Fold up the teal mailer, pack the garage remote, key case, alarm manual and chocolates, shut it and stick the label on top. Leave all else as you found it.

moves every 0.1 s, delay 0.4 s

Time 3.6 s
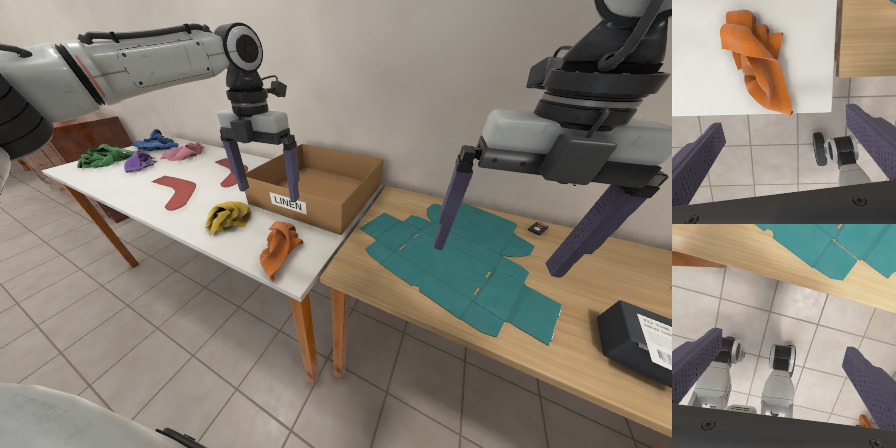C538 R555557304500600500594500465128e604502249 L461568365500600500594500465128e411512310

L501500500 B503500541
R501500499 B502500531
B501500520
L501499500
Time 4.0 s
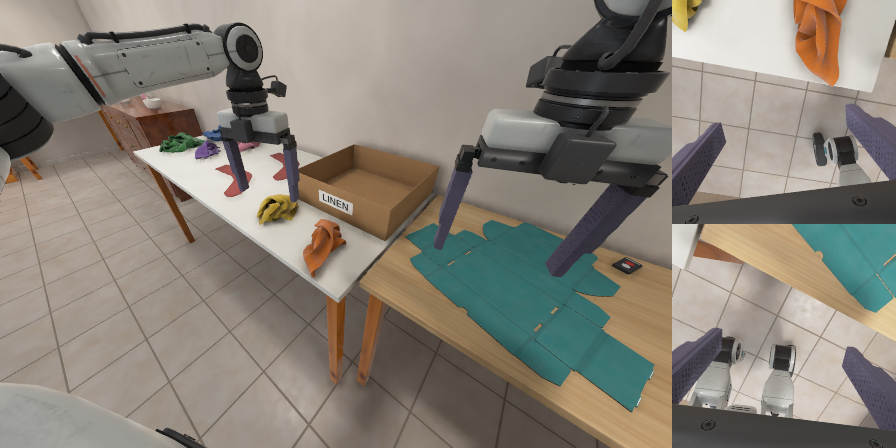C538 R554557304500600500594500465128e604502249 L461568365500600500594500465128e411512310

R501500500 L502500500 B504500495
B513500481
L501501501 B525499468
R502501502 L501501502 B535498456
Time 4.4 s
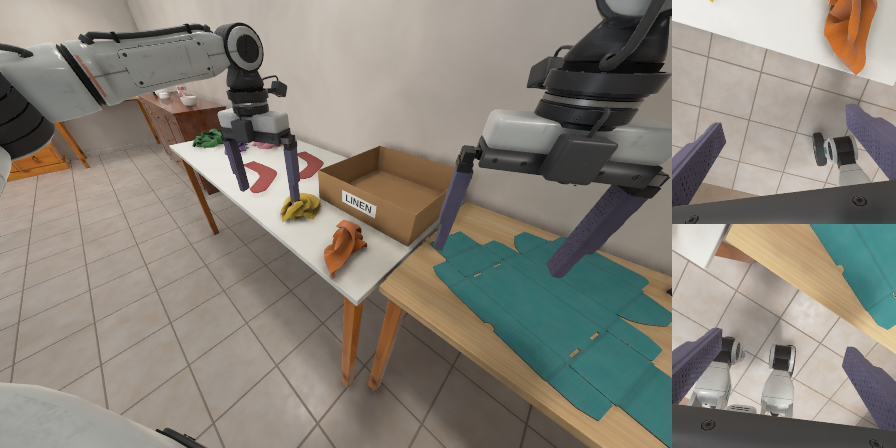C538 R555557304500600500594500465128e604502249 L461567365500600500594500465128e411512310

R502501501 L502501502 B543498445
B549498436
B553497430
B556496427
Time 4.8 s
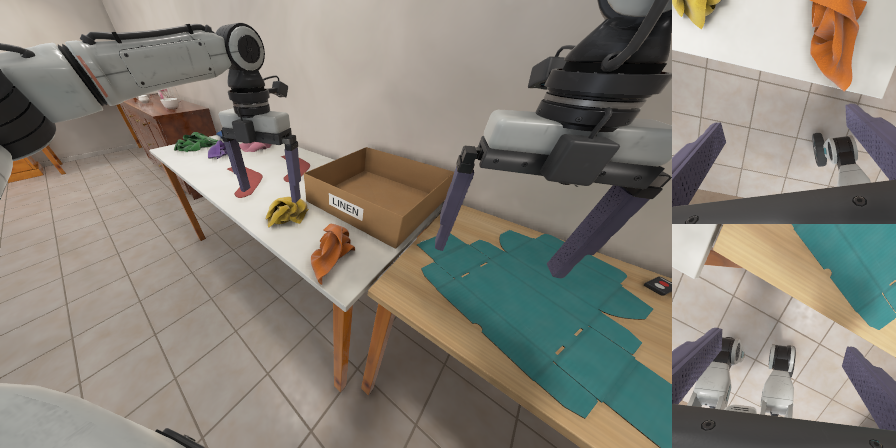C538 R555557304500600500594500465128e603502249 L462568365500600500594500465128e409512306

L502500500 B557496426
R501500499 B555496427
B551496432
L499499499 B546497439
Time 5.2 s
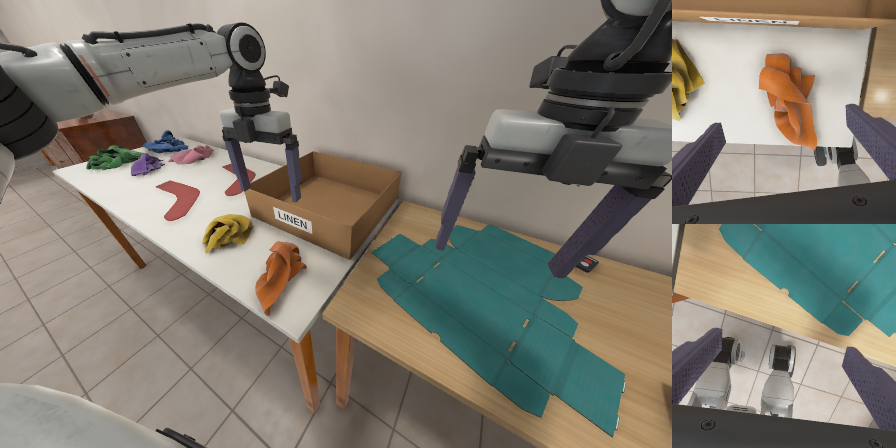C538 R555557304500600500594500465128e605502249 L462568365500600500594500465128e412512310

B539498448
R499500500 B531499459
B521499472
L498499499 B510500486
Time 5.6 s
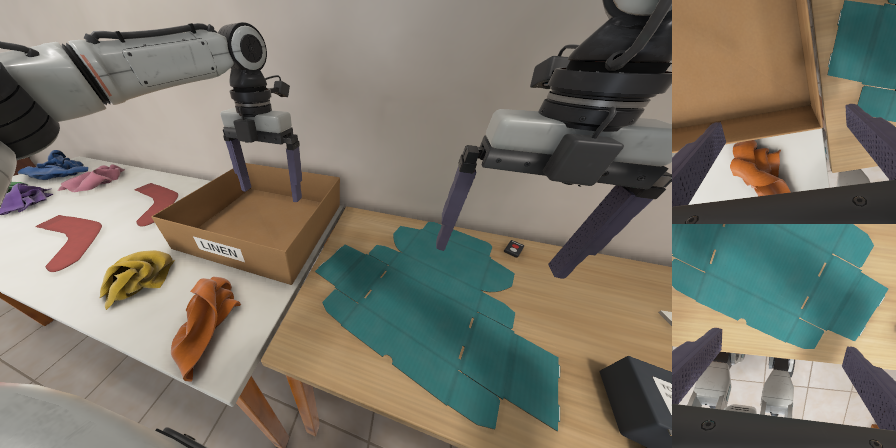C538 R555557304500600500594500465128e605502249 L462568365500600499594500465128e412511310

R498499499 L497499498
hold
hold
hold
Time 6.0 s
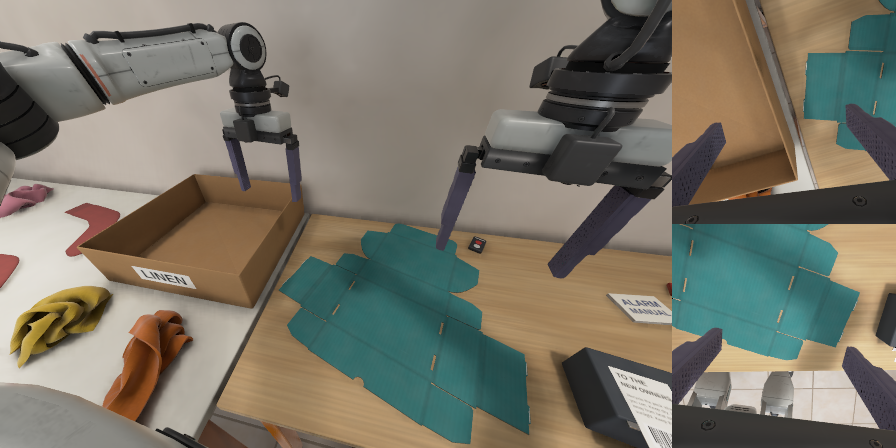C538 R555557304500600500594500465128e604502249 L462568365500600499594500465128e411511310

hold
L500500500
hold
hold
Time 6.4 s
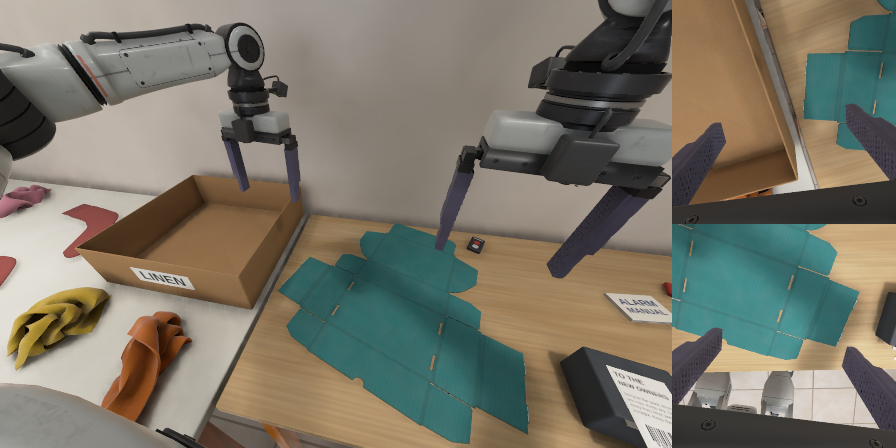C538 R555557304500600500594500465128e604502249 L461567365500600500594500465128e411512310

R511519505500502500460 L516513490500501500460
R523538509500503500460 L531526480500503500460
R529547511500503500460 L538532477500504500460
R528545512500504500460 L538531477500503500500e512504507
R526544511500504500460 L537531476500503500460e515503507
R527545511500504500460 L537531476500503499467e517505508
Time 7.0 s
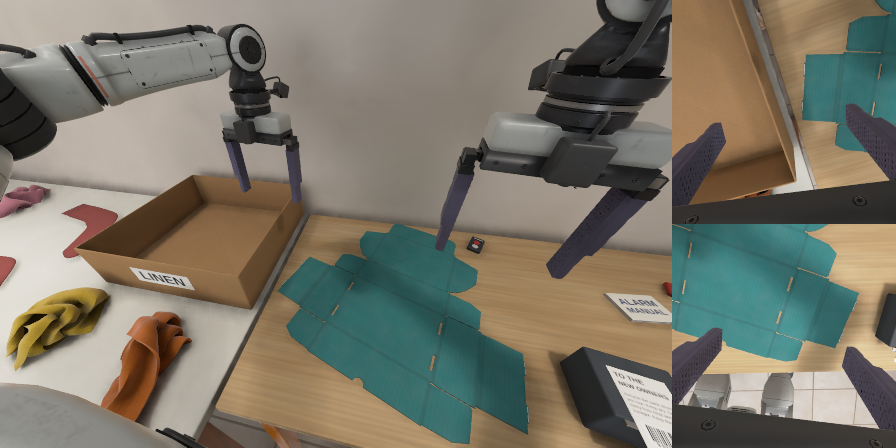C537 R558562306500600500593500463128e608506249 L466571362500600500593500464128e412513311

R528546512501504500460 L537531476500503499500e520507509
R527545512501504500460 L537530476499504499500e523507509
R527544511500503500477 L537530476499504500500
R527544511500504500500e504520502 L537531477500503500500
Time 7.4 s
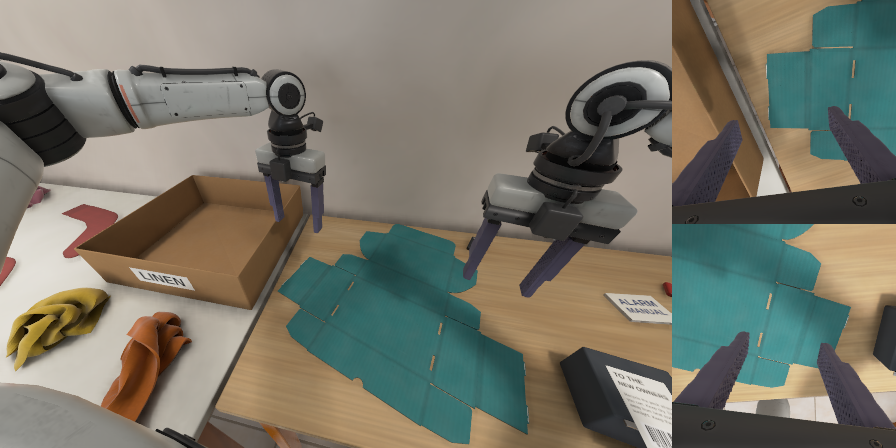C538 R570582310500600500591500458052e613517249 L482585352499600500591501459075e419515315

R527545512501504499500e502518503 L537531477500503499500
R525542511501503499500 L537531476500503499500
R515525506 L537531477500503499500
R505511502501501500500 L535532479500503499500
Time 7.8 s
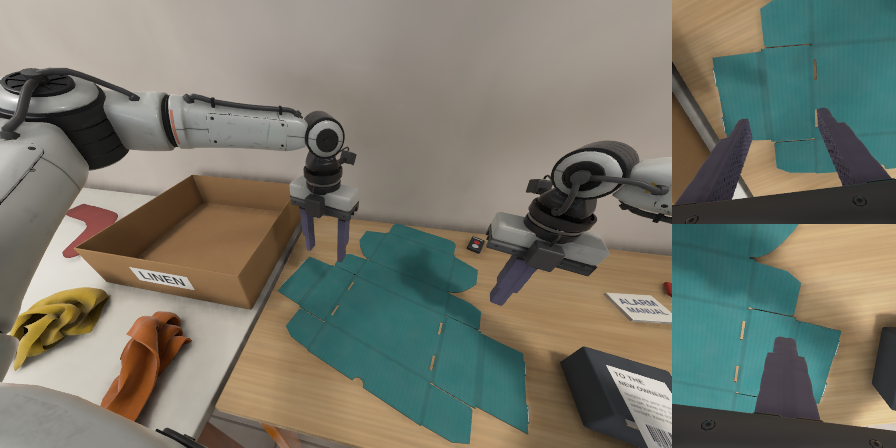C538 R583604316499600499588500452000e616526249 L501600340499600500589501454070e431518319

R501521501 L521538487e525519503
R500537500 L507543495500501500500e514519502
R499533500 L500534500
R499518500 L499518500
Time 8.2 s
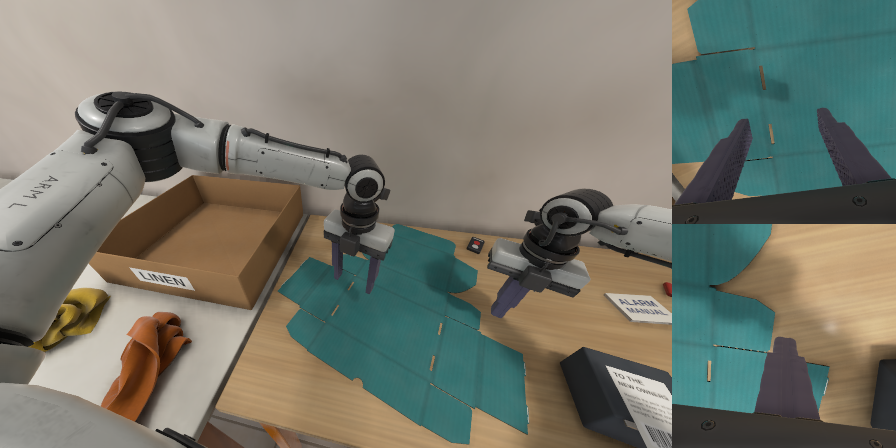C538 R590617319500600500586500449000e616532250 L516614330500600500587500450070e445525321

R500506500 L499506500
hold
R500505499
hold
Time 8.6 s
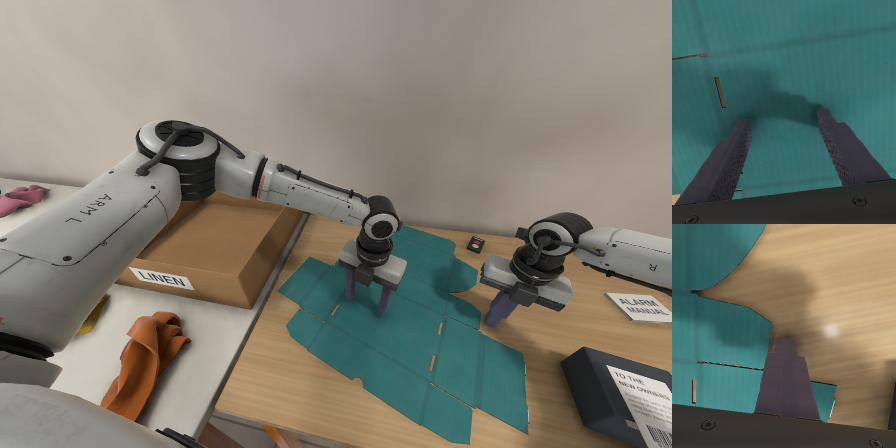C538 R590628319500600500586500449000e615538252 L518627329499600500586500449070e450531322

R500504499 L499504500
R500502499 L499506500
R499500499 L499507500
R496500500
R494500503
hold
R498499502
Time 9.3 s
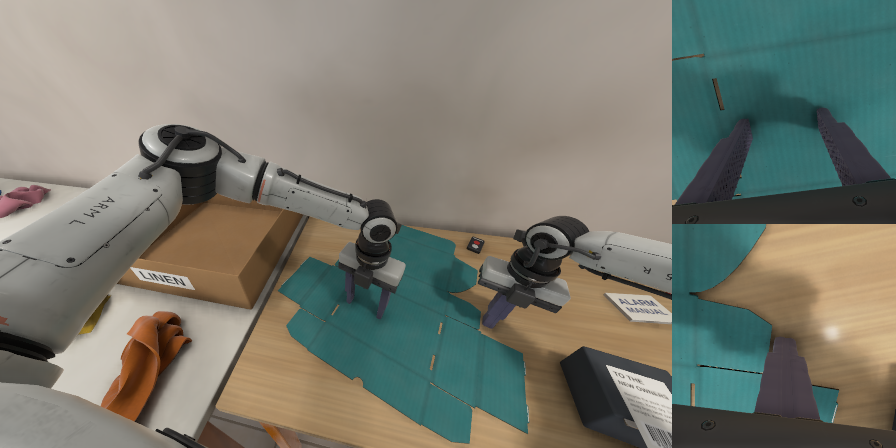C537 R590628319500600500586500449000e615538252 L519627329500600500586500449069e450531322

R498494502
R497488502
R495482504
R493478505
